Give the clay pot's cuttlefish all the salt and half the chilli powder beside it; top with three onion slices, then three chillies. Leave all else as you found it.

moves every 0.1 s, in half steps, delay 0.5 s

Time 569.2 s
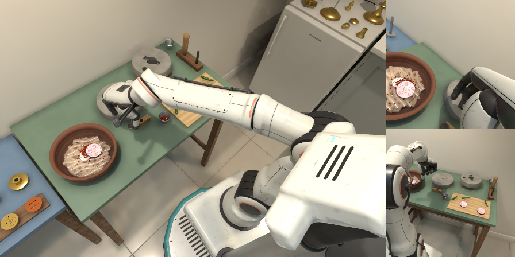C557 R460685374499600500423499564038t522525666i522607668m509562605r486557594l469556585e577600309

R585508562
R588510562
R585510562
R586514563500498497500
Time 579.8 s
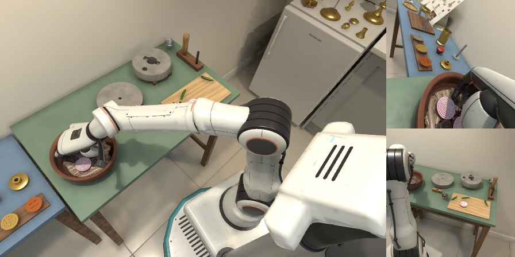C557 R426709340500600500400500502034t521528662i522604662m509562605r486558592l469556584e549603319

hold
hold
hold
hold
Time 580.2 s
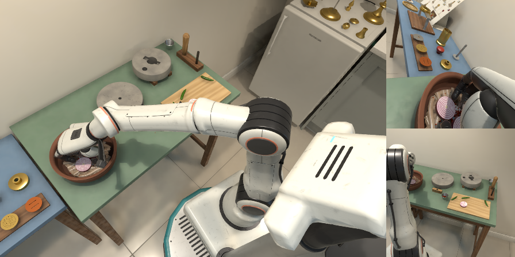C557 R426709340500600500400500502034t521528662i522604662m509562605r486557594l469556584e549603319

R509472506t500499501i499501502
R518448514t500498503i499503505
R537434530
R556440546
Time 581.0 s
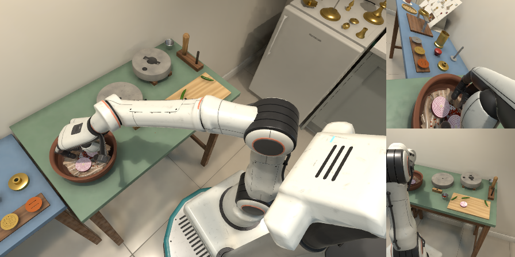C557 R428701342499600500400499502036t521527664i521607666m509562605r486557594l469556584e553602318

R582484569
R581490570
R582494571
R584496570499500498500
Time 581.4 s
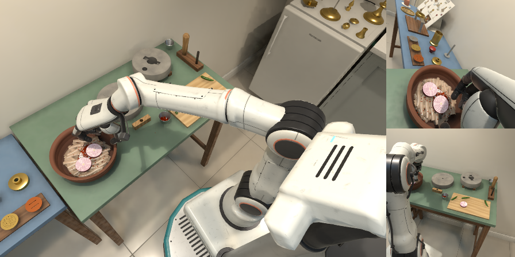C557 R443692355499600500400499502038t522526665i521608667m509562605r486557594l469556584e564600316

R584498570
R582502571
R582504571
R582506571
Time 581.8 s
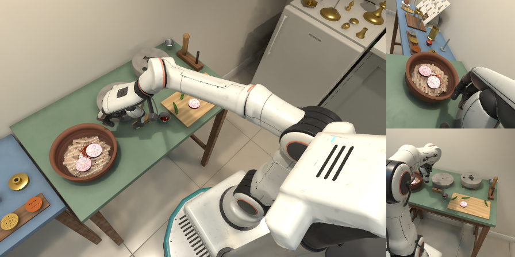C557 R460689370499600500400499502038t522525666i521608667m509562605r486557594l469556584e572600313

R584508570
R582510569
R581510570
R582512571
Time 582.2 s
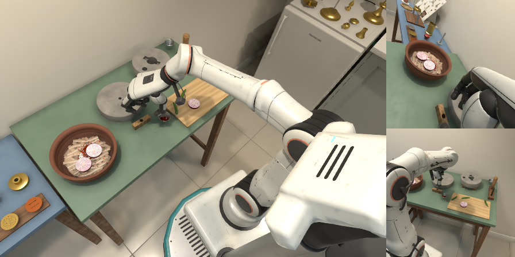C557 R478688385498600500400498502038t522525666i521608667m509562605r486557594l469556584e573600311

R582516569
R582518569
R581522570
R576524566
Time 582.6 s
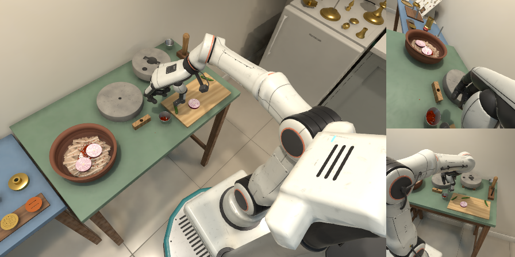C557 R495690400498600500400498502038t522525666i521608667m509562605r486557594l469556584e571600314

R559526551
R542526534
R522516516
hold
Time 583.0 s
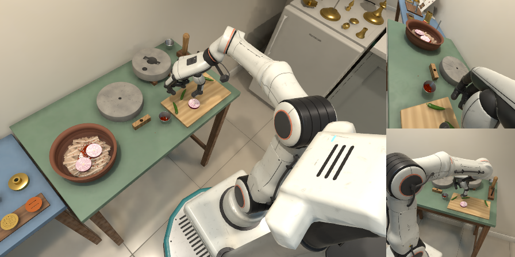C557 R513693414499600500400499502038t522525666i521608667m509562605r486557594l469556584e570600322

hold
hold
R502500499500500500500
hold
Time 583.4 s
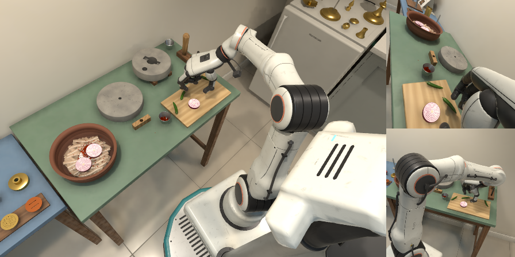C557 R524698424499600500400499502038t522525666i521607667m509562605r486557594l469556584e570602332

R498508491
R493522478
R492536472
R494544475
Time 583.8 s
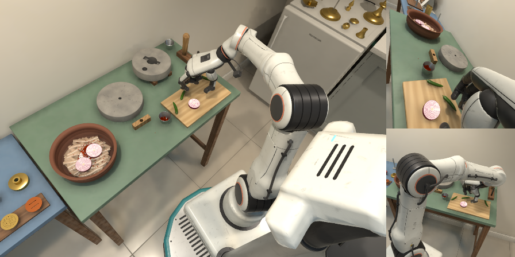C557 R524698424500600500400500502038t522525666i521607667m509562605r486557594l469556584e570602333

R497546482
R498544491
R499538496t501506491i502495491
R500530497
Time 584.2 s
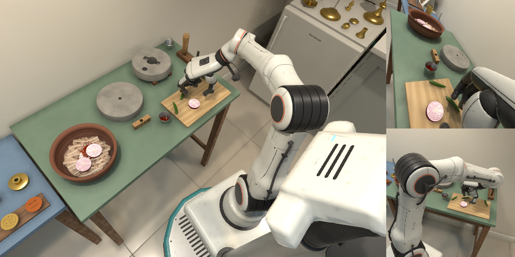C557 R523702422500600500400500502038t522525666i521607667m509562605r486557594l469556584e570602332

R500526497t502505491i502495491
R500518497t501503496i501496496
R502516496i501495499
Rt500498503i500499500
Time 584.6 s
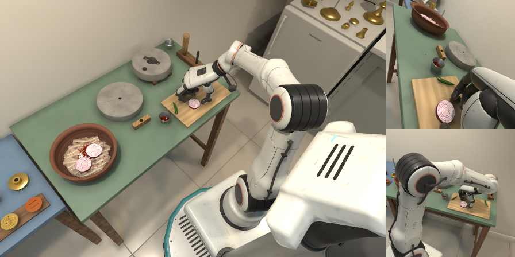C557 R522712419500600500400500502038t522525665i521607667m509562605r486557594l469556584e569602332

Rt500501503i500497500m500500499r499501499l501500499
Rt500505502i501495499m500500495r500500496l501501496
R502506499t500506501i501493498
R502498499i501493499m500500495r500500496l501501496
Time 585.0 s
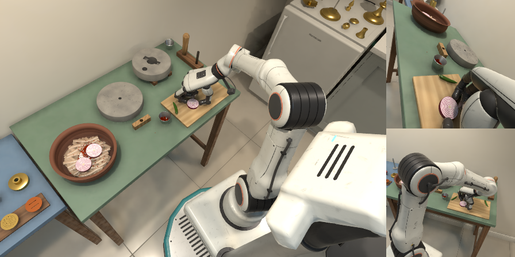C557 R522715419500600500400500502028t523532654i523601656m509562605r486557594l469556584e569602334

R499484498t501507497i501492498m500500496r500500496l501501497
R499466498i501492499m500500496r500500496l501501497
R496444495i501494499m500500496r500501496l500501497
R491426492t501508497i501493499m500500496r500501496l500500497
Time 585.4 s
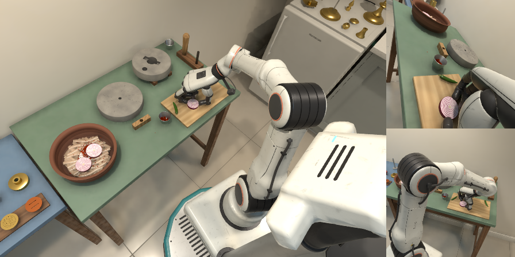C557 R523715419500600500400500502026t523534655i524600655m509562602r486557591l470556582e569602334

R485422489m500500496r499501496l500500497
R479430485m500500496r499501496l500501497
R483450487m500501496l500501497
R492476493
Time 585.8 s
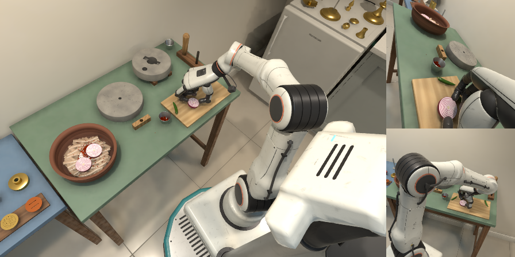C557 R522711419500600500400500502024t523535655i524597655m509562597r486557587l470558578e569602332

Ri501493498m500502498r500502498
Rt500506498i500495499l500501499
Rt500504499i500497500r500502499
Rm500500502r500501501l500500501
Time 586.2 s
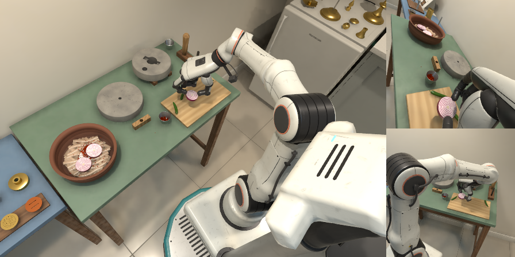C557 R519695416500600501400500502023t524535655i524597656m509562592r486558582l469559574e570601325

Rl501499502
R499500498m500499503r500500502
hold
hold
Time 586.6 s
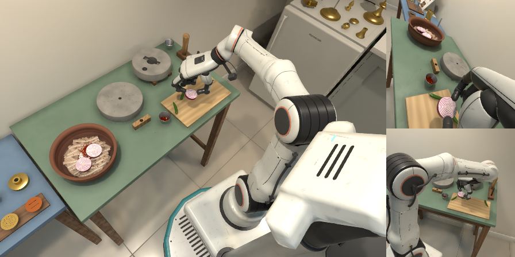C557 R518693415500600500400500502024t524535655i524597656m509564589r486560580l469560572e570600323

hold
R485498489500510500500
R466496478500520500500
R450494465502530499500i501496498
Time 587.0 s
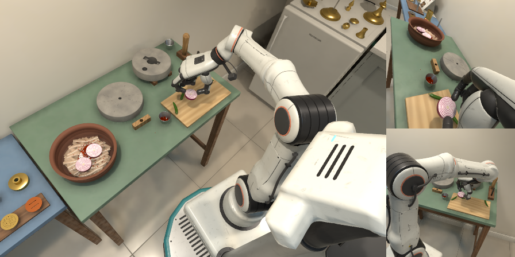C557 R518693415500600500400500502024t524535655i524597657m509563592r486560581l469559574e570600324

R439494458502536499500t500505498i501495498m500500499r499500499
R435494456501538502500t500506498i501494498m500501498r499501498l500500499
R435494456501538502500
R438496456503536500500t500507497i501493498m500501498
R440496459503534500500t500508497r500501499
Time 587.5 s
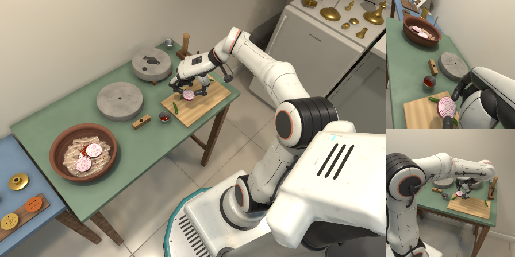C557 R514693413500600499400500509024t524535655i524597657m509563592r486560582l469559574e570600320

R444496461503534500500l501501499
R447496465502530503500
R450496465502528503500i501493498
R451498467501528502500
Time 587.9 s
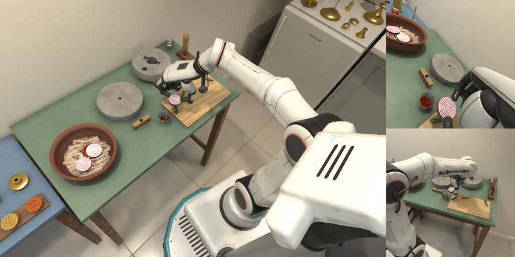C557 R503692406501600499406501533024t524535655i524597656m509564591r485560581l469559573e574600309

R451498467503528500500
R449498468503528500500
R451498467500528500500
R448500466500530500500
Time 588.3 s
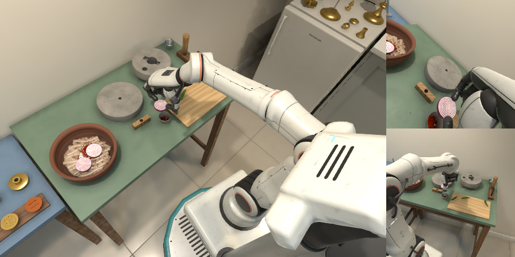C557 R488692397501600499419501558024t523535655i524597656m509564589r486561580l469560572e579600304

R443500463501534502500
R436502460501536502500
R435502458501538502500
R435502458500538500500
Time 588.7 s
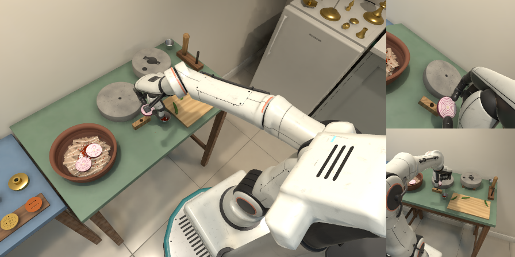C557 R478692389500600500433500574024t523535655i524597656m509564589r486561580l469560572e580600306

R438504459500536500500
R438506459500536500500
R435508458500538500500
R435508458499538498500
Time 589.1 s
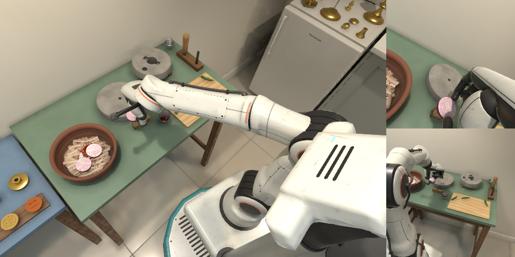C557 R465692381500600500453500589024t523535655i524597656m509564589r486561580l469560572e574600311

R438512459499536498500
R438512459500536500500
R439516461498536501500
R439518461497536500500
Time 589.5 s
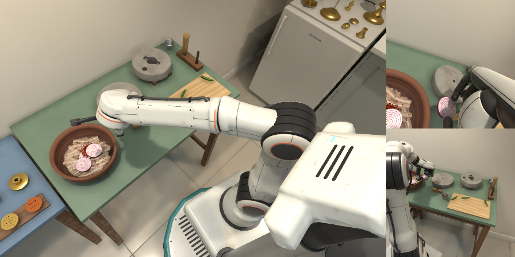C557 R451693372499600501481499598024t523535655i524597656m509564589r486561580l469560572e558601316

R440526462497536500500
R443532463498536501500
R457542472500534500500
R470548480500530500500
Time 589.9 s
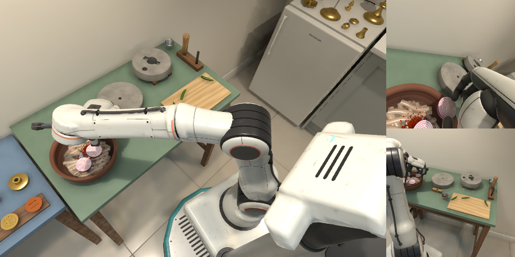C557 R436695363500600501510499600024t523535655i524597656m509564589r486561580l469560572e537607316

R485548489498520501500
R496536498t501506498i501495498
R503516500498502501500t500502499i500498499
R504498499t500499500i500501500
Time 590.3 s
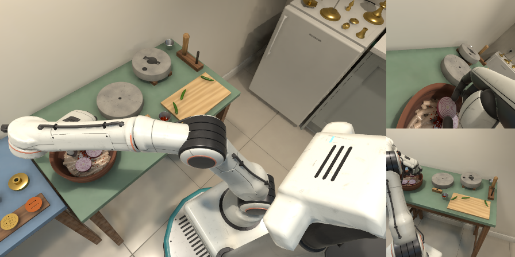C557 R423700355500600501537499593024t523535655i524597656m509564589r486561580l469560572e517619315

R503492500t500498500i500501500
R503490500t500497501i500502500
R503490500t500497500i500502500
Rt497496504i498506505m500499505r500499502l500499502
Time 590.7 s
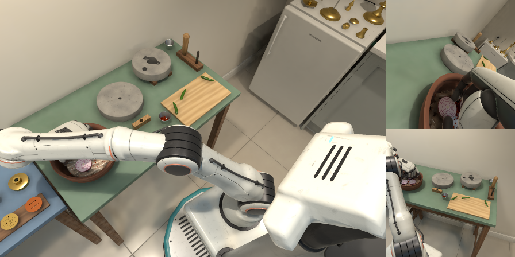C557 R418710352500600501552499586024t523535654i524597656m509564589r486561580l469560572e507628315

Rt498497504m500498510r500500505l501497507
Rm500497511r500498506l500498504
Rt500499502m500499509r500495507l501498507
Rm500500506r500496506l500500504
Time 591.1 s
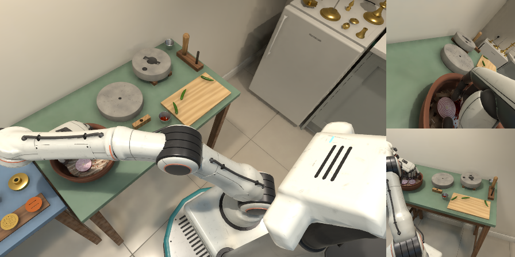C557 R418709352500600501552499585026t523534654i524598656m509564589r486561580l469560572e507628315

Rt500500501r500498505l500500504
Rm500500502r500500503l500500502
R504496499t501500500m500500501r500500503l501500502
hold
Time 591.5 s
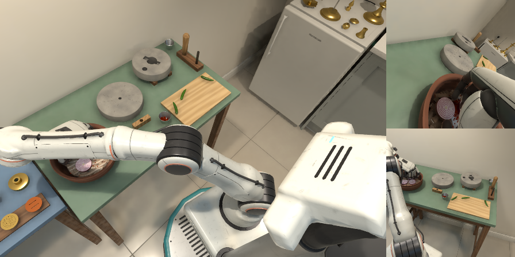C557 R418709352500600501552500586032t521529659i522604661m509562599r486560584l469557577e507628315

R503498500r500501502l501499501
Rl500499501
hold
Rl501499501
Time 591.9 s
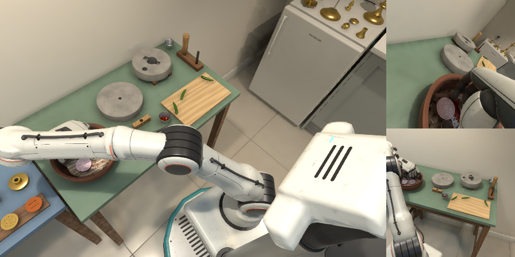C557 R418709352500600501552500586033t521529660i522604661m509562604r486556591l469557582e507628315

hold
hold
hold
hold
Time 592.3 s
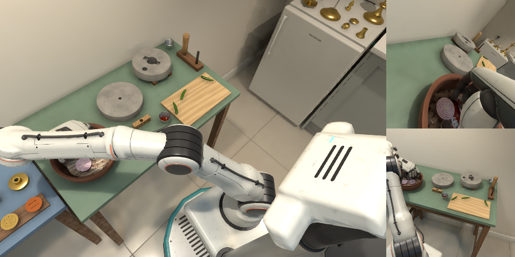C557 R418709352500600501552500586033t522529660i522604661m509562605r486557593l470556584e507628315

hold
hold
hold
R504494502i500499499
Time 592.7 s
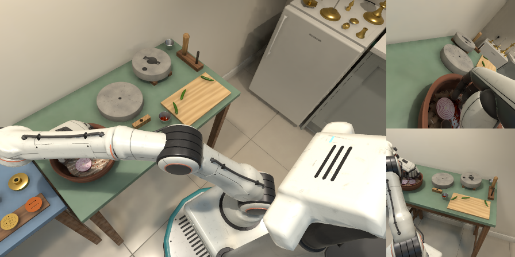C557 R418709352500600501552500586033t522529660i522604661m509562605r486557594l470555584e507628315

R510472507t501506495i501494495
R521448515500498500500t502512495i502488496
R544438532i502489497
R565442549500498500500i501494499
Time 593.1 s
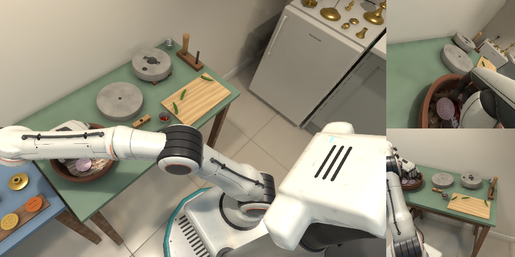C557 R418709352500600501552500586033t522529660i522604661m509562605r486557594l470555584e507628315

R577452558500496500500i500497499
R582462561499496498500t500502500i500498500
R587472565t500498499i500498499
R588478567500498500500t500501499i501496499m500500498r500500498l500501498
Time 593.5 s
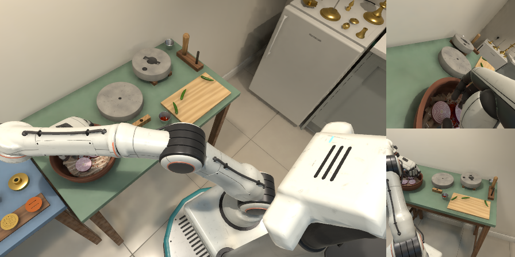C557 R420705353500600501552499586028t523532657i523600658m509562605r486557594l470555584e510625316

R588482567502496499500t500499500i500499500m500500501r500500501l500501500
R588486567t500503499i500497499m500500499r500500499l500500499
R588490567502498499500t500501501i499501501m500500502r500500501l500499501
R588492567502498499500
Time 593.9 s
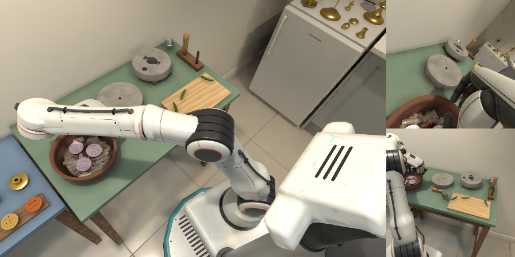C557 R436693365499600500549500587014t524541655i524592656m509562605r486557594l470555584e525614319

R588494567502498499500t500500501
R587496568502498499500
R590496568502498499500
R588498567502498499500
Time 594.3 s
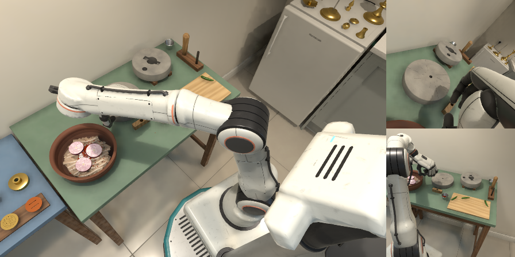C557 R454689380499600500547501588013t524541654i525589656m509562605r486557594l470556584e541606321

R588500567502498499500
R590502568502498499500
R590504568503498498500
R588504569503498498500
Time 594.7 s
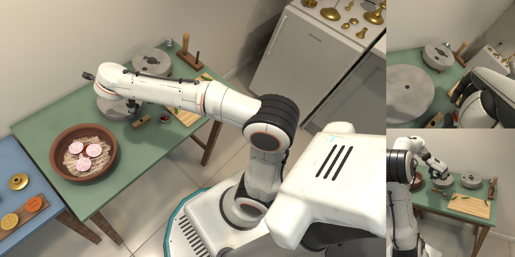C557 R473689395499600499545501589012t524542655i524590657m509561605r486557594l470555584e554602320

R587506568502498499500
R586508566502496499500
R588510567
R588510567504498499500
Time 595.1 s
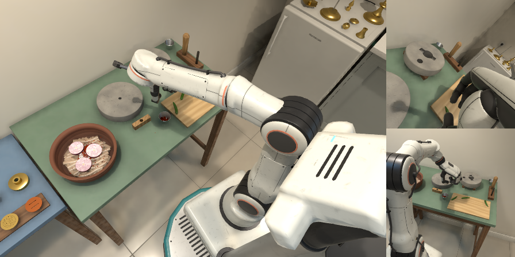C557 R492689409499600499543501590012t524542655i524590657m509561605r486557594l470555584e563600319

R587510568504498499500
R587512568503498500500
R586516566502498499500
R583520563503498498500
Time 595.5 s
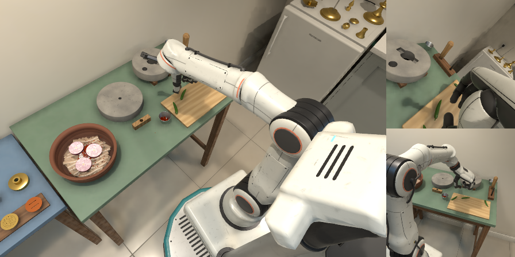C557 R511690424500600499540501592012t524542655i524590657m509561605r486557594l470555584e568600317

R564522550504498499500
R545522534
R524514519
hold
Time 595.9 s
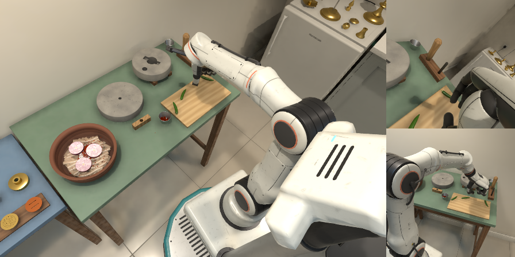C557 R529693438499600499538501592012t524542655i524590657m509561606r486557594l470555584e568600319

hold
hold
hold
hold
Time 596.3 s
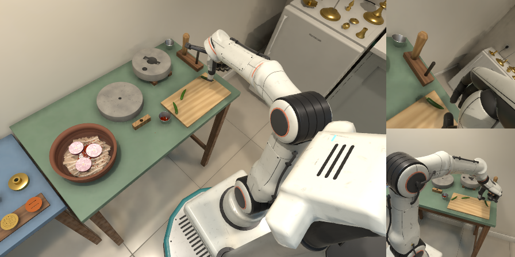C557 R544698449499600499537501593012t524542655i524590657m509561606r486557594l470555584e568601325

R499500498
hold
hold
hold
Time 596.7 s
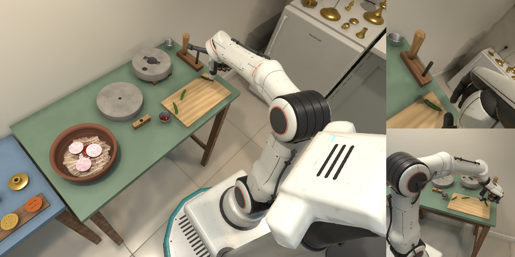C557 R545698450500600500537500593012t524542655i524590657m509561606r486557594l470555584e568601325

R493510510
R484524522
R482536526
R485540521
R488542514
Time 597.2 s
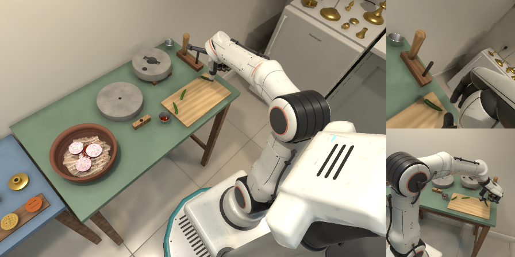C557 R544699450500600500537500593012t524542655i524590657m509561606r486557594l470555584e568601325

R492542509
R496538505
R500536500t500503500i500497500
R500522500t500506500i501494500
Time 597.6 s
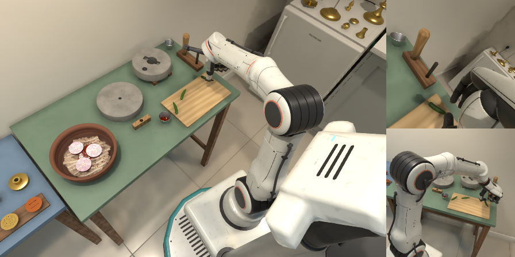C557 R542703454500600500537500593012t524542655i524590657m509561606r486557594l470555584e566602331

R502512499500500500500t500505500
Ri500496501
Rt500502500i500496501
hold
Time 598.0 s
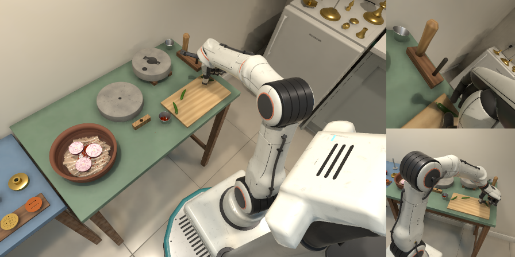C557 R540713457500600500537500593012t524542655i524590657m509561606r486557594l470555584e563604337

R501510494t500503500i500497501
Rt500503500i500497501
Rt500503500i500500501
Rt501500500m500500499
